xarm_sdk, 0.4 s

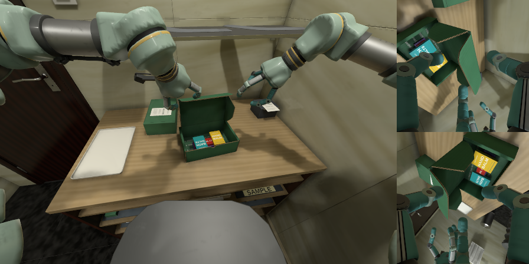R 564 -177 277, 26 54 -80, -96 7 -26, 65, tips 0 -41 144, 35 20 143, -35 20 143. L 528 54 294, 64 -13 -75, 73 42 55, 72, tips 0 49 147, 36 -21 146, -36 -21 146. Base. Head 0 43. Camera 108 0 517, 73 0 -69, 0 -100 0
right.set_servo_cartesian([564.4, -176.5, 276.8, -161.8, 32.7, -83.8])
right.set_gripper_position(389)
right.move_thumb(0.0, -41.0, 143.5)
right.move_index(35.0, 20.1, 143.5)
right.move_middle(-34.8, 20.0, 143.3)
left.set_servo_cartesian([527.9, 54.0, 293.9, 144.0, 21.4, 105.1])
left.set_gripper_position(432)
left.move_thumb(0.0, 48.9, 147.0)
left.move_index(36.0, -20.8, 146.4)
left.move_middle(-36.4, -20.7, 146.4)
base.move(0.0, 0.0, 0.0)
head.move(0.1, 43.0)

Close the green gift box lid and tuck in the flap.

right.set_servo_cartesian([620.5, -150.8, 294.1, -146.1, 25.3, -76.0])
right.set_gripper_position(398)
right.move_thumb(0.0, -41.7, 143.2)
right.move_index(35.8, 20.5, 143.5)
right.move_middle(-35.7, 20.4, 143.3)
left.set_servo_cartesian([573.7, 74.3, 293.8, 145.6, 24.6, 105.7])
left.set_gripper_position(306)
left.move_thumb(0.0, 42.6, 146.8)
left.move_index(33.9, -19.1, 146.3)
left.move_middle(-33.4, -19.1, 146.4)
base.move(-0.1, 0.0, 0.0)
